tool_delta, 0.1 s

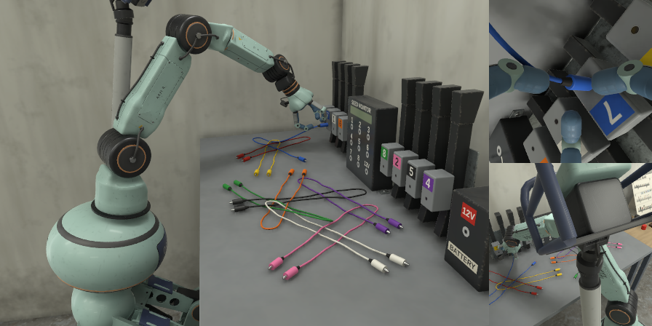R 245 342 1350, 59 80 8, 79 -60 14, 37, tips 0 -27 133, 23 14 132, -23 14 132. Base. Camera 447, -2 33 94, 100 6 0

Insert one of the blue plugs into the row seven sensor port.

R500509483500500500501t500497500i499499501m501499501 B500500500
